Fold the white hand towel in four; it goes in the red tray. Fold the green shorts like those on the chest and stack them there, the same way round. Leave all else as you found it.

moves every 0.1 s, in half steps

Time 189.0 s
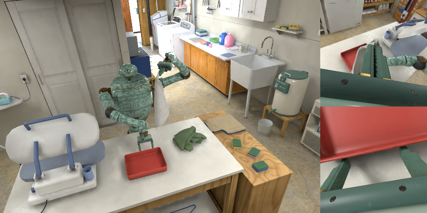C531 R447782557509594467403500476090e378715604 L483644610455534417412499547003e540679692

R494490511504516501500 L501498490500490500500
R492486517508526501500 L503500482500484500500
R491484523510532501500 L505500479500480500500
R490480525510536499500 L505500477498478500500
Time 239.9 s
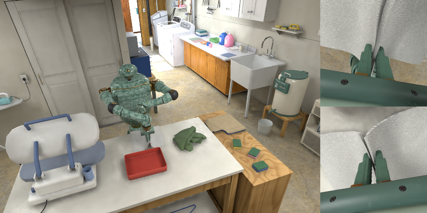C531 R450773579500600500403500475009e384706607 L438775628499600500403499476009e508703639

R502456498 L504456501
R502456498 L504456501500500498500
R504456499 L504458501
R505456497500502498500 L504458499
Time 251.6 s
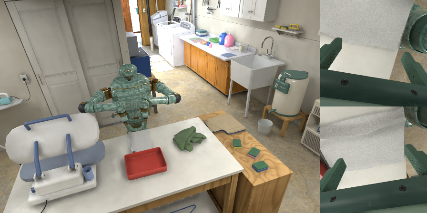C531 R409751602517598505476500597108e327699603 L440754610483599496476500597108e514713643

hold
B503500500
B508500500
B513500500
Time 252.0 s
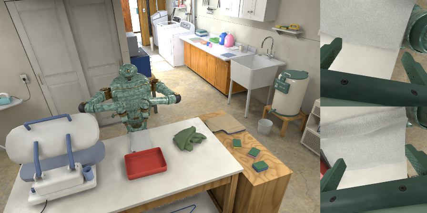C531 R409751600517598505476500597108e328698602 L441754608483599496476500597108e514713641

B517500500
B519500500
B519500500
B517500500
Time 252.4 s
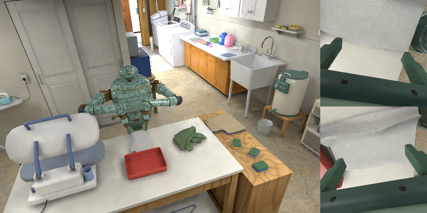C531 R411751592517598505476499597108e330698594 L443754600483599496476500597108e516713634

B513500500
hold
hold
hold
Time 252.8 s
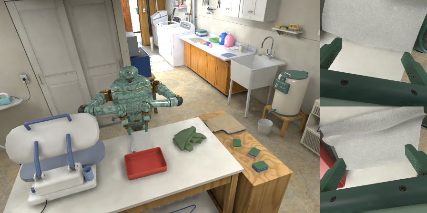C531 R412751590517598505476500597108e331698591 L443754598483599496476500597108e516713631

hold
hold
R500502500 L500502500
R500510502e501512496 L500510502e504492499
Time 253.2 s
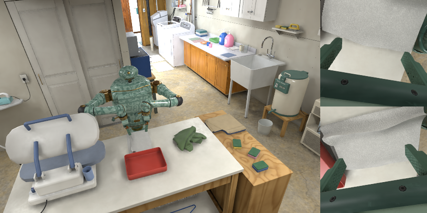C531 R412752589517598505476500597108e331699591 L443754598483599496476500597108e516713631

R500526500e501530492 L500526500e509494495
R500542498502500500500e500546488 L500542498502500500500e509506491
R500552498e500552486 L500552498e510518489
R500552500e500554486 L500552500e510524489
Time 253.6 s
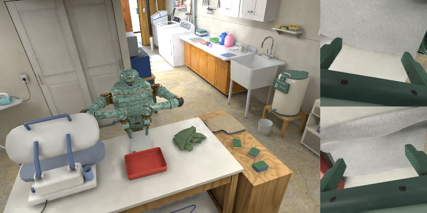C531 R412762589516598506476499597108e331707589 L443764597483599497476499597108e518714629

R500544502e500548486 L500542502e508526489
R500538502e500546486 L500538502e508526489
R500538502e500546486 L500540502e508526487
R500540502e500546484 L502540500e506524487
